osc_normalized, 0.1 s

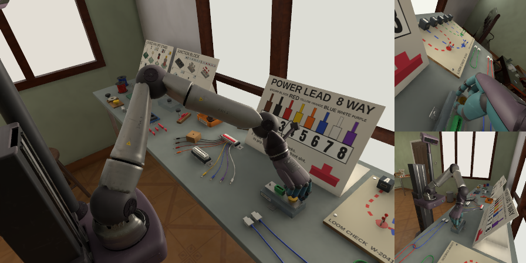R 541 -182 48, 2 2 -100, 4 -100 -1, 5, tips 15 36 123, 20 65 126, 7 45 63, -10 43 56, -22 42 50. Base. Camera 69 -523 650, 38 75 -53, 85 -52 -12

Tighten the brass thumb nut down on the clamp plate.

[-0.008, 0.002, 0.003, -0.002, -0.007, -0.345, 1.00, 0.000, 0.000, 0.000, 0.000, -0.008, -0.004, 0.000, 0.000, 0.000, 0.000, 0.000, 0.000, 0.000, 0.000, 0.000, 0.001, -0.002, -0.003]
